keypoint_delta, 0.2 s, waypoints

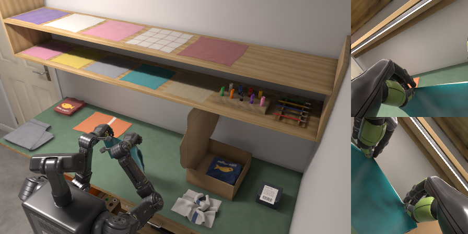R -221 1057 1228, 25 85 46, 4 -48 88, 0, tips 17 47 121, 22 58 125, 4 57 124, -13 54 121, -28 56 109. L -358 1052 1296, 26 85 46, -5 49 -87, 0, tips 15 -43 122, 22 -56 126, 3 -54 125, -12 -50 122, -27 -52 110. Base. Camera 1384, 0 58 82, 100 0 0

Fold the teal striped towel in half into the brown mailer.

R498500501500500500500500500t500511495i499490496m500499499r500500500 L498500501500501500500501500t502486494i498512495m501503499r500500500l500500500 B500500500
